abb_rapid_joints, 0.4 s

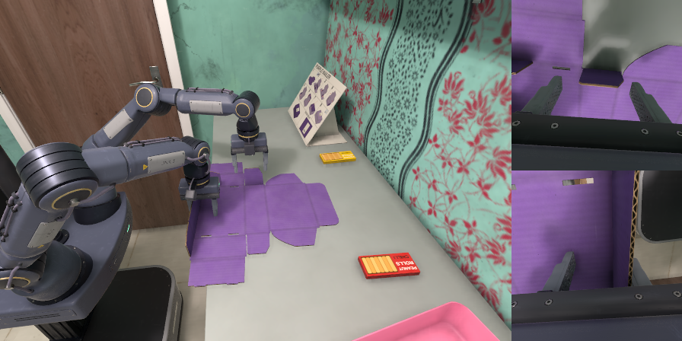R joints -9 43 28 88 -38 70 -37, 468 -24 815, -2 0 -100, -100 4 2, 56. L joints -10 56 15 41 -31 91 -71, 628 106 877, 0 0 -100, 100 -4 0, 88. Torso joints 353. Base. Camera 588 -649 1402, 6 81 -58, 99 -11 -4
T_ROB_R: MoveAbsJ [-8.6,43.4,28.4,87.8,-37.6,70.4,-36.7], vmax, fine, tool0;
T_ROB_R: g_MoveTo 56.4;
T_ROB_L: MoveAbsJ [-10.2,56.3,15.2,41.4,-31.4,90.6,-71.1], vmax, fine, tool0;
T_ROB_L: g_MoveTo 88.4;
Set_torso [352.5];
Set_base [0.0,0.0,0.0];

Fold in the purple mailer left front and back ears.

T_ROB_R: MoveAbsJ [-8.2,44.5,28.2,87.3,-37.5,70.5,-37.3], vmax, fine, tool0;
T_ROB_R: g_MoveTo 57.5;
T_ROB_L: MoveAbsJ [-8.4,57.0,14.8,47.1,-31.6,84.2,-70.2], vmax, fine, tool0;
Set_base [-0.1,-0.1,0.0];
